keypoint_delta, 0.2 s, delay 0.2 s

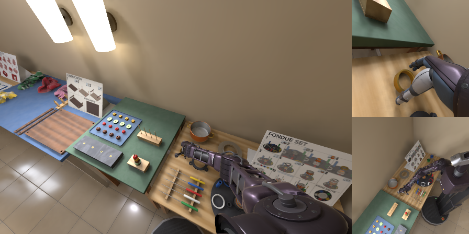R 54 799 428, 0 100 0, -13 0 99, 79, tips 13 -6 105, 20 85 105, 5 85 105, -9 34 55, -18 33 50. Base. Head -17 47. Camera 824, 0 73 68, 100 0 0

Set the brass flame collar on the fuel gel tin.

R500507500500499495499499504t500499500i500500500m500500500r500501500l500500500 B500500500
